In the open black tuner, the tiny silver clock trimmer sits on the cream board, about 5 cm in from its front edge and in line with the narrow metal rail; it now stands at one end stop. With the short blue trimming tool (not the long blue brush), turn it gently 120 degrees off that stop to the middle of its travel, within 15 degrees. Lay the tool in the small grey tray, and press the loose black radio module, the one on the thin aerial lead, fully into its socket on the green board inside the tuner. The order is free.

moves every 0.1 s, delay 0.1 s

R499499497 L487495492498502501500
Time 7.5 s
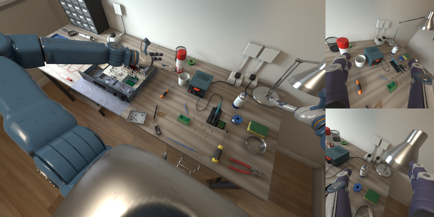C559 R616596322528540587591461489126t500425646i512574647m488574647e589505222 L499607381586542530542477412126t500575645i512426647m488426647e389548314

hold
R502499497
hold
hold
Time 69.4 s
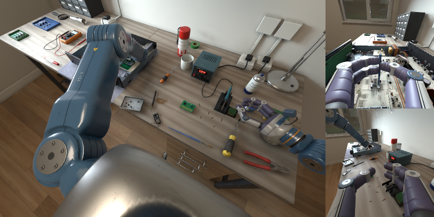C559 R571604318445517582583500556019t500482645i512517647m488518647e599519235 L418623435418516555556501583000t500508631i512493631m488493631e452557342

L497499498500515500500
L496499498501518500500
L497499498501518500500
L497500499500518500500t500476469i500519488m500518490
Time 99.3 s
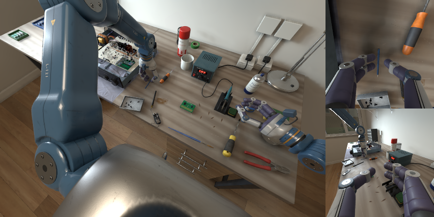C559 R571604318445517582583500556019t500482645i512517647m488518647e599519234 L476642388500600500590500456019t500518646i512483646m488483646e447527331

hold
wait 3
L496499497
hold
hold
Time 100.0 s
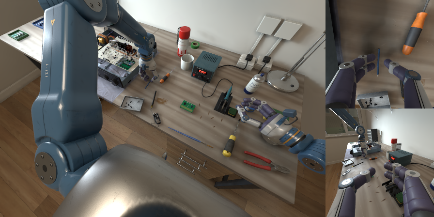C559 R571604318445517582583500556019t500482645i512517647m488518647e599519234 L476642387500600500590500456019t500518646i512483646m488483646e446527331

hold
Lt500503501i500497501m500497501
Lt500516504i500484504m500484504
Lt500535505i500465505m500464505
Lt500548500i500456501m500454501
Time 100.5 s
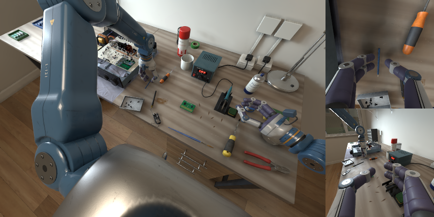C559 R571604318445517582583500556019t500482645i512517647m488518647e599519234 L475642387500600500590500456028t500523647i512478648m488478648e446527331

Lt500537497i500460496m500460496
Lt500524494i500475494
Li500487496m500489496
hold
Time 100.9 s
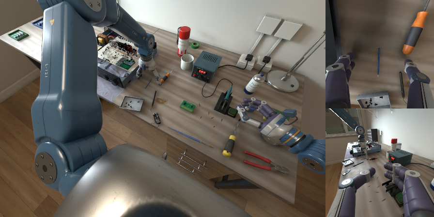C559 R571604318445517582583500556019t500482645i512517647m488518647e599519234 L475642387500600500590500456122t500570648i512431648m488430648e446527331

hold
Lm500499500
Lt500489500i500512500m500512500
L497498498500500500500t500487500
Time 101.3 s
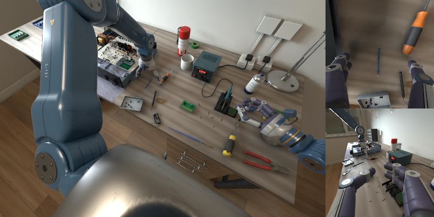C559 R571604318445517582583500556019t500482645i512517647m488518647e599519234 L475642387500600500590500456126t500575645i512426646m488426646e446527331

Lt500489500i500511500m500511500
Lt500492500i500511500m500510500
L497499497t500494500i500511500m500511500
Lt500494500i500511500m500511500
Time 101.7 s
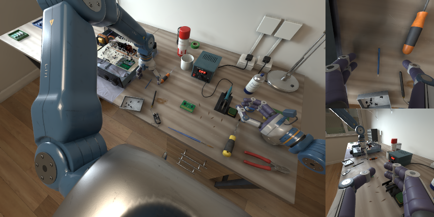C559 R571604318445517582583500556019t500482645i512517647m488518647e599519234 L475642387500600500590500456099t500559646i512443647m488443647e446527331

Lt500494500i500511500m500511500
Lt500493500i500511495m500511495
Lt500492500i500511491m500511491
Lt500492499i500513485m500513485
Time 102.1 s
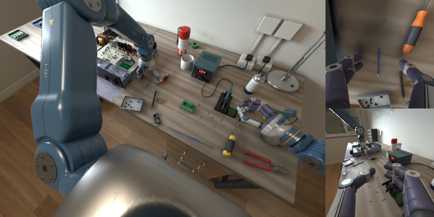C559 R571604318445517582583500556019t500482645i512517647m488518647e599519234 L475642387500600500590500456080t500553646i512456646m488455646e446526331

Lt500492495i500511488m500511488
Lt500491492i500511493m500510493
Lt500491489i500510498m500510498
Lt500488488i500513499m500513499
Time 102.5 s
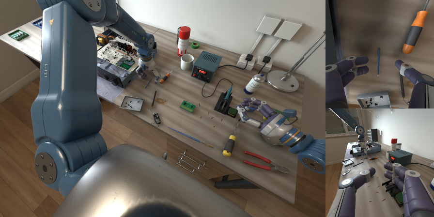C559 R571604318445517582583500556019t500482645i512517647m488518647e599519234 L475642387500600500590500456051t500540640i512472631m488472631e446526331

Lt500490492i500511500m500511500
Lt500492496i500505500m500505500
Lt500494499i500503500m500504500
Lt500495500
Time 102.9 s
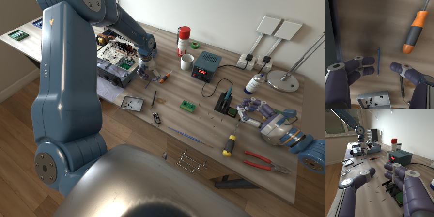C559 R571604318445517582583500556019t500482645i512517647m488518647e599519234 L475642387500600500590500456029t500529630i512483631m488483631e446526331

Lt500492500
Li500501500
Lt500494500
L497501499t500499499
